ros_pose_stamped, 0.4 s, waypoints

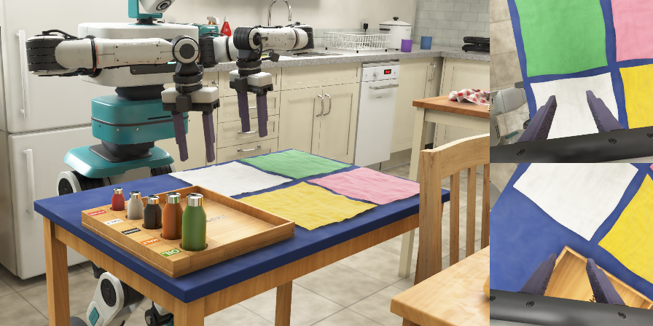R 468 -121 114, 4 13 -99, 90 42 9, 61. L 383 153 130, 0 16 -99, 100 -2 0, 61. Base. Camera 1566 -1006 480, -70 67 -26, 68 73 3
right_pose: {position: {x: 0.4680, y: -0.1214, z: 0.1137}, orientation: {x: -0.533, y: -0.843, z: -0.066, w: 0.020}}
right_gripper: {position: 0.0611}
left_pose: {position: {x: 0.3832, y: 0.1526, z: 0.1302}, orientation: {x: -0.713, y: -0.696, z: -0.056, w: 0.054}}
left_gripper: {position: 0.0607}
base: {forward: 0.0000, left: 0.0000, turn_left: 0.000}

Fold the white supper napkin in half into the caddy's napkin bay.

right_pose: {position: {x: 0.3786, y: -0.0226, z: 0.0754}, orientation: {x: -0.696, y: -0.702, z: -0.110, w: 0.102}}
left_pose: {position: {x: 0.3823, y: 0.1575, z: 0.0731}, orientation: {x: -0.715, y: -0.698, z: -0.020, w: 0.021}}
base: {forward: -0.0001, left: 0.0000, turn_left: 0.000}
